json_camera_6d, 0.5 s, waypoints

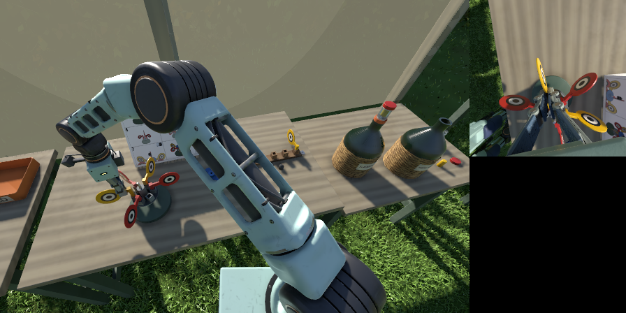R -385 114 714, -5 66 75, -43 -69 58, 5. Base. Camera 772, 0 -63 -77
{"arm": {"position": [-0.385, 0.114, 0.714], "rotation": [-0.902, 0.296, -0.314, -0.429, -0.691, 0.581], "gripper": 0.005}, "base": [0.000, 0.000, 0.000]}

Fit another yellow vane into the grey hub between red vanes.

{"arm": {"position": [-0.385, 0.120, 0.721], "rotation": [-0.902, 0.295, -0.315, -0.429, -0.692, 0.581], "gripper": 0.000}, "base": [0.000, 0.000, 0.000]}
